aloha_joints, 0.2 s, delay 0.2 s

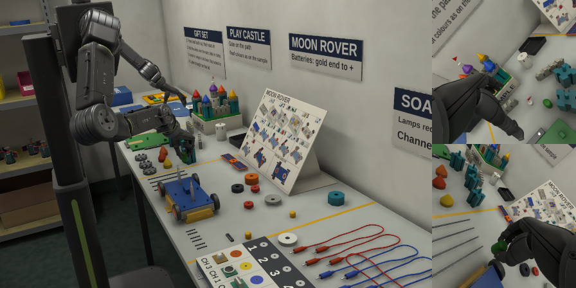R joints -27 42 -27 128 5 -48 24, 284 -163 920, 0 0 -100, 90 44 0, 15, tips 13 25 104, 20 54 105, 5 52 105, -8 35 47, -18 35 43. L joints 78 79 -126 111 13 -24 77, 410 357 962, 0 0 -100, -98 18 0, 81, tips 13 10 103, 18 -89 104, 3 -90 105, -11 -90 102, -24 -88 86. Torso joints 920. Base. Camera -78 -1470 1451, 33 88 -35, 92 -38 -9
[1.355, 1.375, -2.196, 1.935, 0.226, -0.411, 1.346, 1.00, 0.013, 0.010, 0.103, 0.018, -0.089, 0.104, 0.003, -0.090, 0.105, -0.011, -0.090, 0.102, -0.024, -0.088, 0.086, -0.472, 0.740, -0.472, 2.242, 0.091, -0.836, 0.414, 0.19, 0.013, 0.025, 0.104, 0.020, 0.054, 0.105, 0.005, 0.052, 0.105, -0.008, 0.035, 0.047, -0.018, 0.035, 0.043, 0.920, 0.000, 0.000, 0.000]

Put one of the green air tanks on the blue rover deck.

[1.356, 1.375, -2.196, 1.936, 0.227, -0.412, 1.345, 1.00, 0.013, 0.010, 0.103, 0.018, -0.089, 0.104, 0.003, -0.090, 0.105, -0.011, -0.090, 0.102, -0.024, -0.088, 0.086, -0.734, 0.941, -0.170, 2.156, 0.185, -0.579, 0.567, 0.01, 0.014, 0.036, 0.101, 0.019, 0.049, 0.104, 0.005, 0.047, 0.103, -0.008, 0.035, 0.047, -0.018, 0.034, 0.044, 0.920, 0.000, 0.000, 0.000]
